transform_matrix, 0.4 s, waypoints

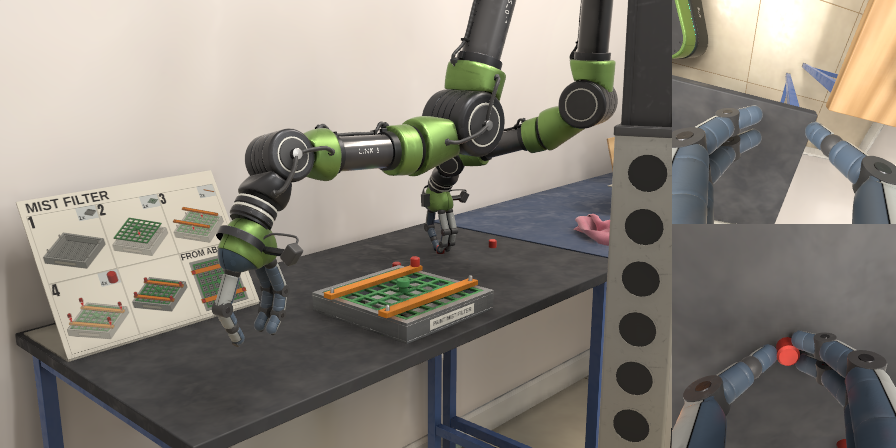R 443 -252 20, -7 5 -100, -86 50 9, 13, tips 0 -14 146, 12 15 147, -12 17 147. L 259 720 162, 0 0 -100, 8 100 0, 38, tips 0 28 146, 12 -27 147, -12 -27 147. Base. Camera -411 1530 559, 53 -81 -24, -84 -54 -3
right matrix: -0.498 -0.864 -0.073 0.443 -0.867 0.496 0.047 -0.252 -0.005 0.087 -0.996 0.020; gripper: 0.013; thumb: 0.000 -0.014 0.146; index: 0.012 0.015 0.147; middle: -0.012 0.017 0.147
left matrix: -0.996 0.084 -0.001 0.259 0.084 0.996 0.001 0.720 0.001 0.001 -1.000 0.162; gripper: 0.038; thumb: 0.000 0.028 0.146; index: 0.012 -0.027 0.147; middle: -0.012 -0.027 0.147
base: 0.000 0.000 0.000

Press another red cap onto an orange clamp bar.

right matrix: -0.494 -0.867 -0.067 0.443 -0.870 0.491 0.046 -0.251 -0.007 0.081 -0.997 0.029; gripper: 0.000; thumb: 0.000 0.004 0.137; index: 0.012 0.003 0.142; middle: -0.012 0.003 0.142
base: 0.000 0.000 0.001
